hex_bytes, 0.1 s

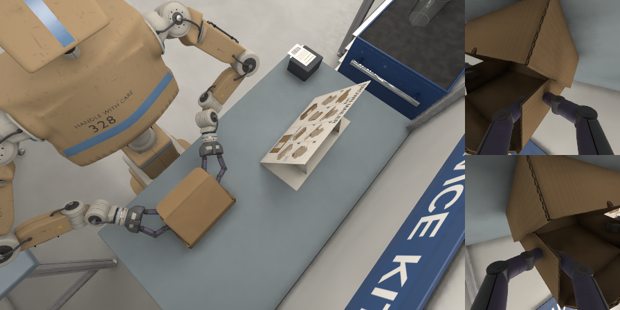R -231 937 95, 93 34 -13, 25 -35 90, 0, tips 0 -7 142, 0 7 145. L -74 940 255, 13 34 -93, 90 35 25, 2, tips 0 8 144, 0 -10 148. Base. Camera 1049, -1 93 36, 100 1 0

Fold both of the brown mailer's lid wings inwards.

800800800800800800FFF80080080080080080082D7EA7C3800800800D1E80086D8098007A67F5800800800
